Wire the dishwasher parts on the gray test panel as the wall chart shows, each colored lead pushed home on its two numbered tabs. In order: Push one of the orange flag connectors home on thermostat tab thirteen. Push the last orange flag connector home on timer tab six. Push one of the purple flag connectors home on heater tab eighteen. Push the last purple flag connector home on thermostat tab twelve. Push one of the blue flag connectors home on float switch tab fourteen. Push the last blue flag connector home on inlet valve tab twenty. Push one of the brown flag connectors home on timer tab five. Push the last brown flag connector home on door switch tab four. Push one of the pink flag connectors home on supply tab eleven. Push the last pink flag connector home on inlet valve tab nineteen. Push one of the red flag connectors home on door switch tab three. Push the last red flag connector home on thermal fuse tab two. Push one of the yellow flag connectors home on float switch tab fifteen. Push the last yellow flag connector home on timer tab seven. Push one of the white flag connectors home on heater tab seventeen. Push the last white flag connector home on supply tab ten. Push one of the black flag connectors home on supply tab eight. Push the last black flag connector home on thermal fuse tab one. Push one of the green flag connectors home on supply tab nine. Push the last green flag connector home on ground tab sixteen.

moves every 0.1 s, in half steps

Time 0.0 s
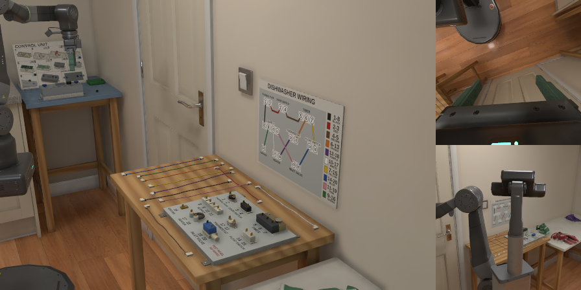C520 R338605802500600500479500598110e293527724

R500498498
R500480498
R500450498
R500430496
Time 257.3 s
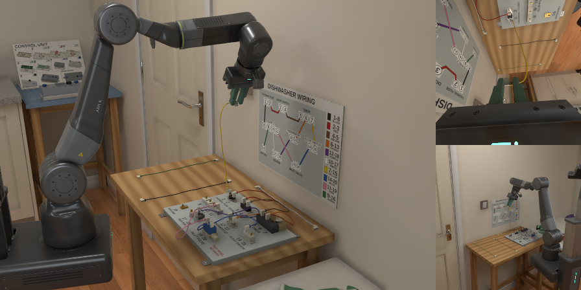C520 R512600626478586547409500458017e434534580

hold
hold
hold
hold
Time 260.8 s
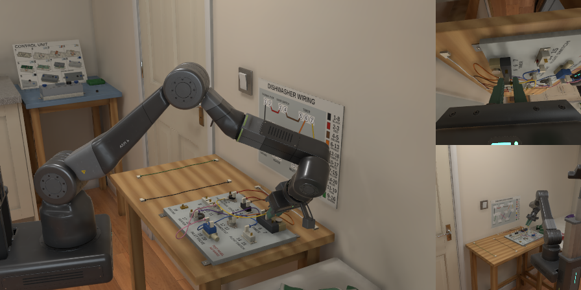C520 R536664567468573561412500453017e480569554

R491452511500502500500
R483430518496514498500
R476420524494532497500
R468420529490550497500
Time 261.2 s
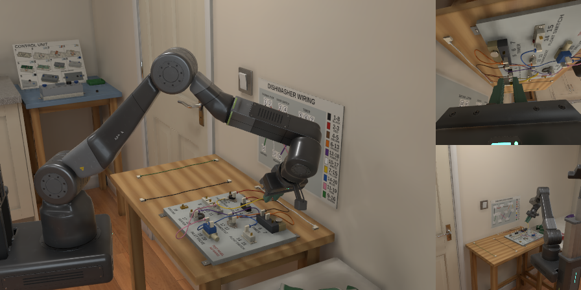C520 R533651570476575562407500464017e470557556

R467426531488560497500
R467430531488566499500
R465432531488566501500
R467434531486564501500
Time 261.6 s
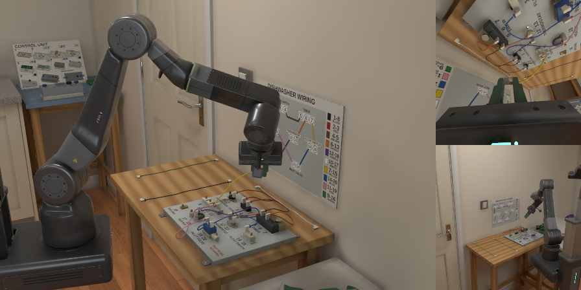C520 R526635577507580559401499512017e444538561

R468436529486562503500
R470440527488558505500
R472446525490552505500
R476452522492548505500
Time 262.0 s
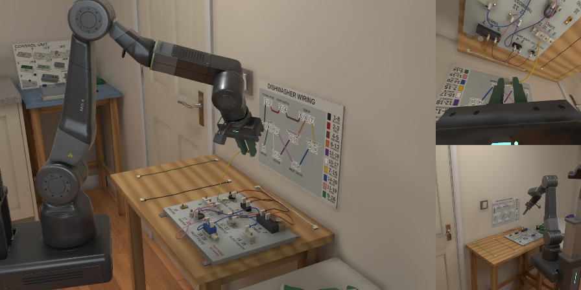C520 R519623583527586544415500553017e421529567

R478454520494544505500
R478456520495542507500
R478458520495542507500
R478460518495542507500
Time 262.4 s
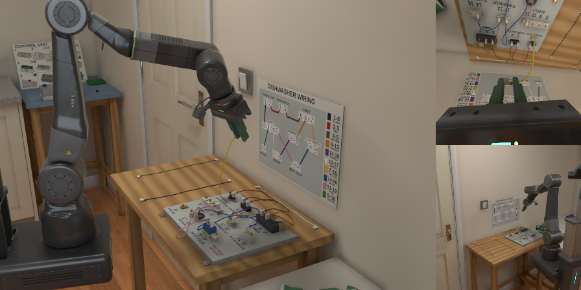C520 R515614586535588531434500575017e407526568

R478460518496542504500
R478460518498542504500
R476460518498544504500
R473462516500546504500
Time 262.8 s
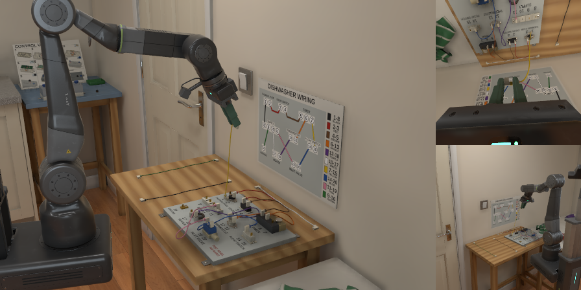C520 R510604591540591515465500594017e399525567

R469466515500544500500
R469478509501538494500
R468490505503530488500
R472498500503522486500
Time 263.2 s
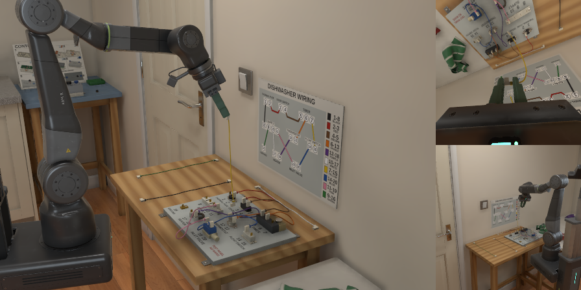C520 R503599593546589503493500600017e391525564

R480500500501516488500
R490500499
R498500500500502498500
hold
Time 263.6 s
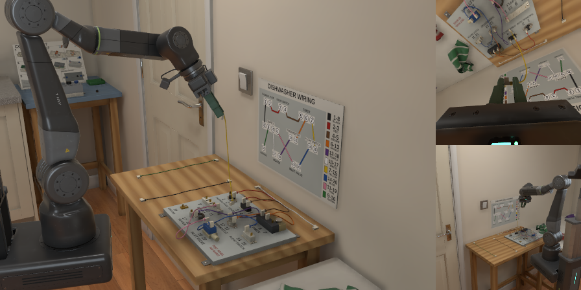C520 R500599593551586500500500600017e388525562

hold
hold
hold
R500500498
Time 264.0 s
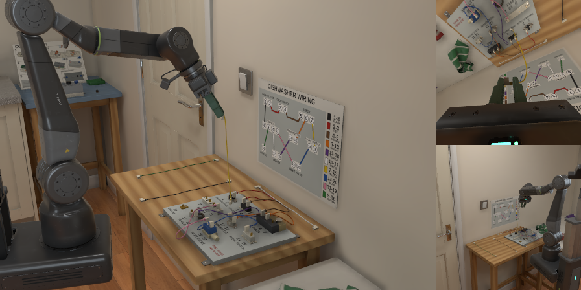C520 R501599593551586500500500600017e388525562

R500502496
hold
R500500500
hold
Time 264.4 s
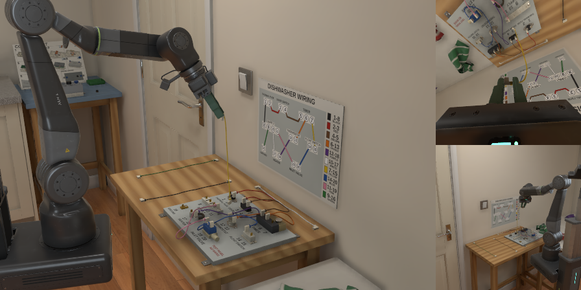C520 R501600593551586500500500600017e388525562

hold
hold
hold
hold
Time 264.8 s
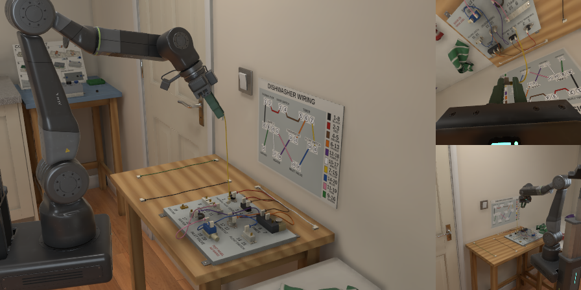C520 R501600593551586500500500600017e388525562

hold
hold
hold
hold
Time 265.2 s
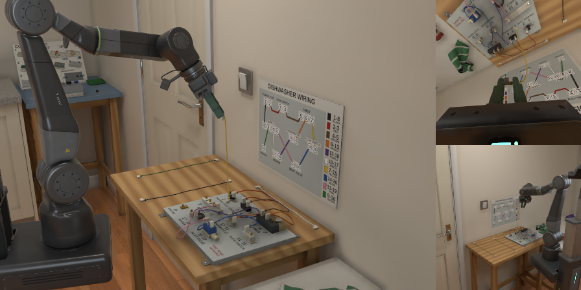C520 R501600593551586500500500600017e388525562

hold
hold
hold
hold
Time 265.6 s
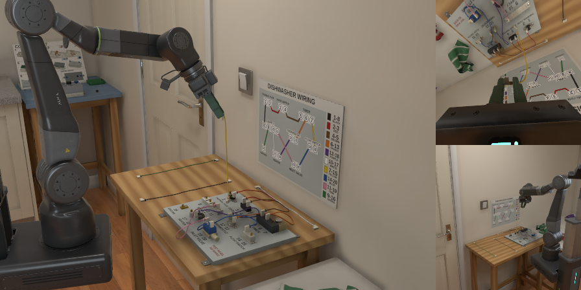C520 R501600593551586500500500600017e388525562

hold
hold
hold
hold
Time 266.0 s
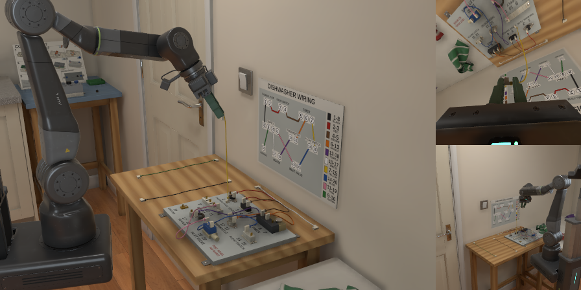C520 R501600593551586500500500600017e388525562

hold
hold
R502522500
R510546499500502498500
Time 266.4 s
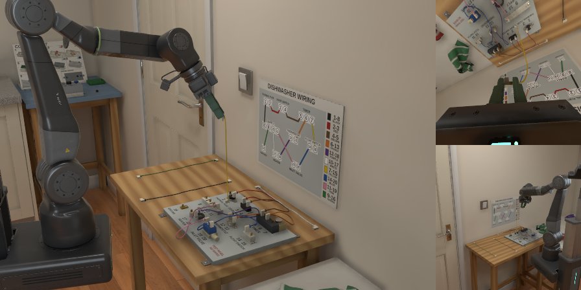C520 R501602593551586500500500600017e388525562

R538556499500506498500
R568558500500512498500
R596560497500520496500
R608564494499526494500
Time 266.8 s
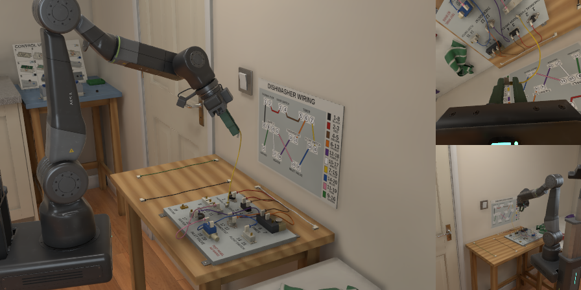C520 R514614593552585495509500600017e404526571

R606566491499534492500
R595566488499542490500
R581564483497550488500
R570564478495556488500
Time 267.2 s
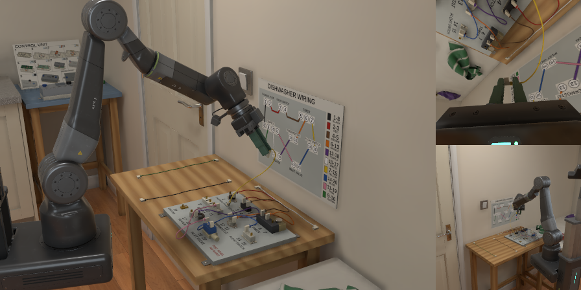C520 R535629590553582478539500592017e430533582

R553570467493560489500
R534578455493564489500
R498580438491560489500
R467580427491554491500
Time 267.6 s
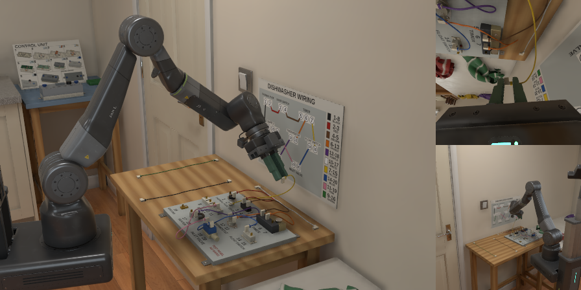C520 R543646580542576451576500565017e449544590

R460576435493540495500
R468570455496526496500
R480556478498514498500
R491540493
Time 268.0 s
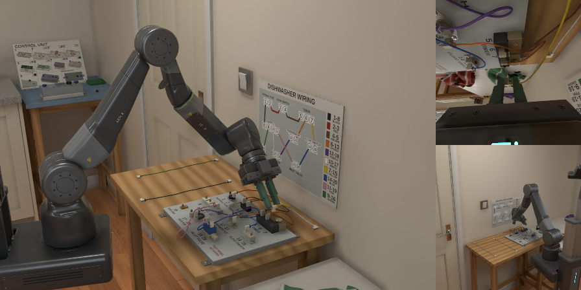C520 R536661570533573440588500547017e458551591

R498522498
hold
hold
hold
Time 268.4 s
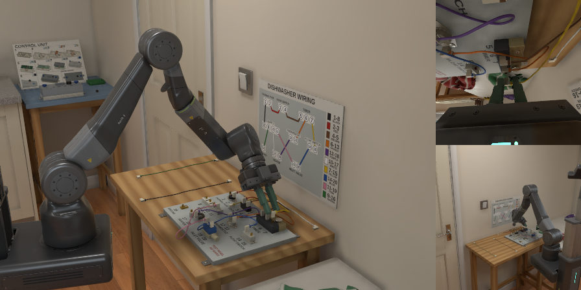C520 R536664570532573440588500547017e460552592

hold
hold
R498496500
hold
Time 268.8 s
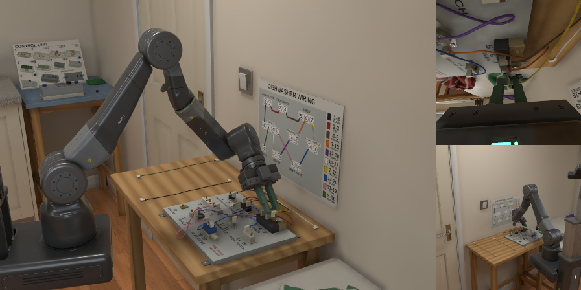C520 R536664570532573440588500547017e460552592

R498498500
hold
hold
R496476502
R491452507
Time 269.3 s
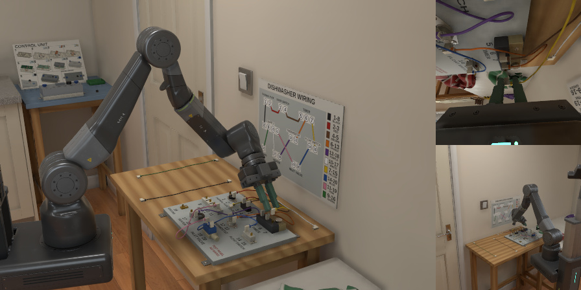C520 R536661571532573440588500547017e459551591

R483430514504494502500
R478414518507484505500
R470400523511470509500
R464394525515462511500
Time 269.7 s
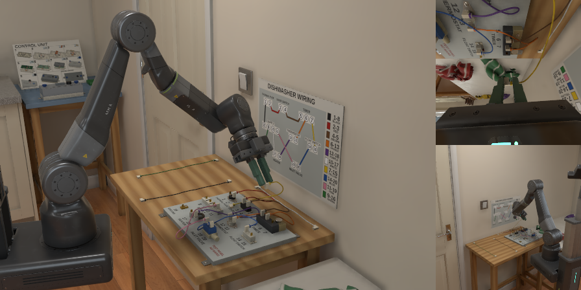C520 R530642575538578451579500561017e443540587

R464396523515460513500
R466402523513460513500
R466406523511460515500
R464406523511460515500
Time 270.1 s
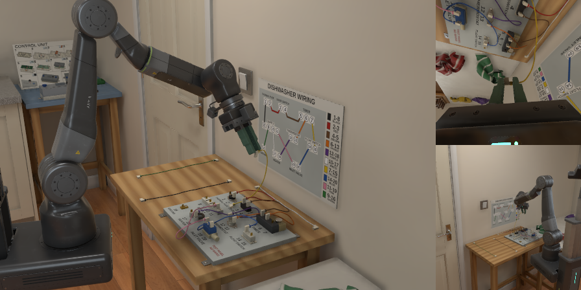C520 R524623580542585468560500580017e422530578

R460404526509458515500
R452404526505456514500
R442418527503458506500
R436440524500460498500
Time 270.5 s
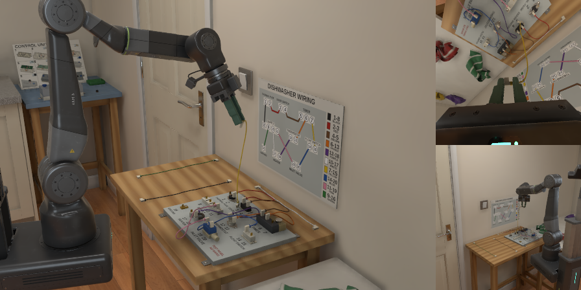C520 R514603586542590486532500595017e404526570

R437470518497470490500
R447494513497480486500
R470502507497490490500
R490502501
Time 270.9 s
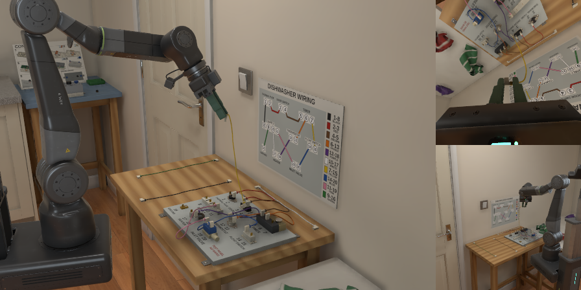C520 R503599589551586492515500599017e390525563

hold
hold
hold
hold
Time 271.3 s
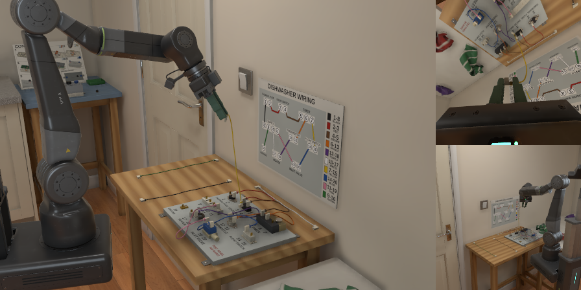C520 R503600588551586492516500599017e390525563

hold
hold
hold
hold
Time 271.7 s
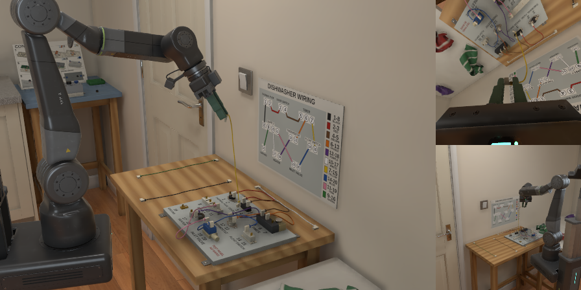C520 R503600588551586492516500599017e390525563

hold
hold
hold
hold
